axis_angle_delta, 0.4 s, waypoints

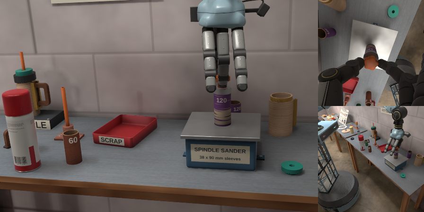R 799 0 200, 0 0 -100, -57 -82 0, 27, tips 0 -26 175, 30 117 164, 0 24 177, -30 116 164. Base. Camera 216 -708 424, 48 82 -30, 85 -52 -6

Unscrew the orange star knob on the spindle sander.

position: 0.1 0.0 0.1; rotation: 0.00 0.01 1.00 43.2; gripper: 1.2; thumb: 0.0 1.1 -0.4; index: 0.0 -1.1 0.7; middle: 0.0 -1.9 -0.7; ring: 0.0 -1.3 0.9
base: 0.0 0.0 0.0
